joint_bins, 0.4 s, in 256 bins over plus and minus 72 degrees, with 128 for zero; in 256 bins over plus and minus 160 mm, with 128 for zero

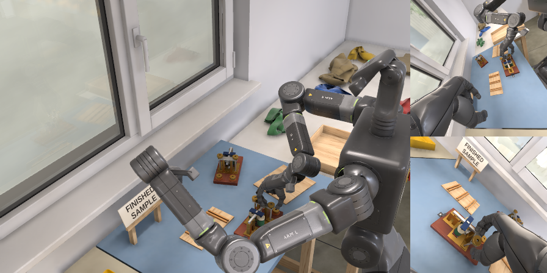R joints 88 9 -113 130 42 -95 124, 300 16 97, 0 -1 -100, 100 4 0, 36, tips 14 23 124, 24 75 125, 6 72 123, -10 39 63, -22 40 56. L joints 68 53 -22 78 97 -114 -49, 448 379 344, 0 -1 -100, -26 97 -1, 17, tips 15 -24 124, 15 -69 126, 7 -43 74, -10 -40 66, -21 -40 59. Torso joints 369. Base. Camera -118 1156 1167, 43 -72 -54, -87 -49 -4

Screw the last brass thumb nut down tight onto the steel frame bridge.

134 137 122 132 118 153 102 71 129 133 128 129 125 129 128 120 127 128 128 129 129 127 130 128 128 128 127 128 128 127 45 128 128 128 128 128 128 128 128 128 128 128 128 128 128 128 128 128 128 128
